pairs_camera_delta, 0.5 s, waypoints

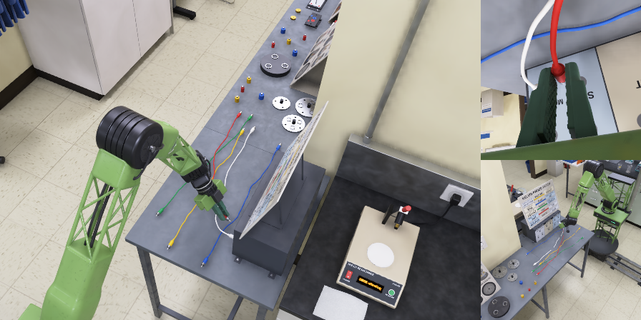R -52 211 1674, 46 78 42, 58 -62 52, 12. Base. Camera 1509, 5 -61 -79

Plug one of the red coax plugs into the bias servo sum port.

position x=+35 y=+18 z=+1 rotation rx=+0.7 ry=-6.1 rz=-8.2 grip=-12 | base forward=+0 left=+0 turn_left=+0.0
